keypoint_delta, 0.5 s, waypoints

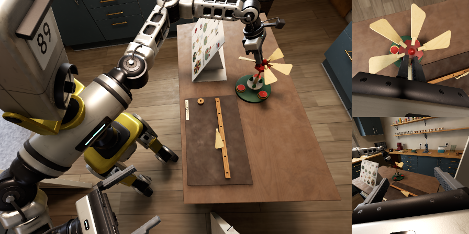R -127 381 13, 84 7 54, 55 -14 -83, 110. L 278 587 542, 36 91 -21, -46 -2 -89, 11. Base. Camera 793, -12 89 44, 99 14 0

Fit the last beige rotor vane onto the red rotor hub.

R500500501 L494466506477496453522500540 B500500500
